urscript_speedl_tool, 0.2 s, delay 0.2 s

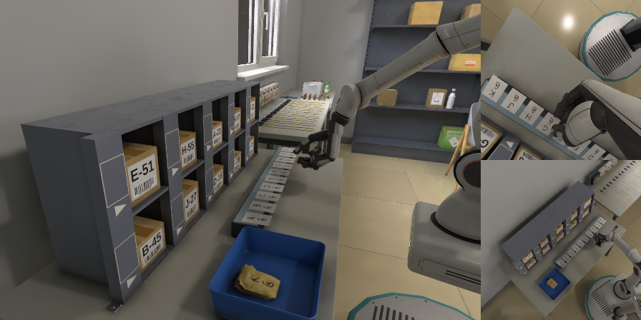R 237 383 1052, -84 47 27, 45 88 -13, 15, tips 22 48 177, 33 85 178, 9 85 177, -14 57 94, -31 56 84. Base. Camera 485, 0 36 93, 100 -1 0

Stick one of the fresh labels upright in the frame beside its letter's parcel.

speedl(in_tool([0.002, 0.074, 0.069, 0.00, 0.02, 0.01]), a=5)
rq_move(226)
set_thumb([0.000, 0.000, 0.000])
set_index([0.000, 0.000, 0.000])
set_middle([0.000, 0.000, 0.000])
set_ring([0.000, 0.000, 0.000])
set_little([0.000, 0.000, 0.000])
set_base([0.000, 0.000, 0.00])
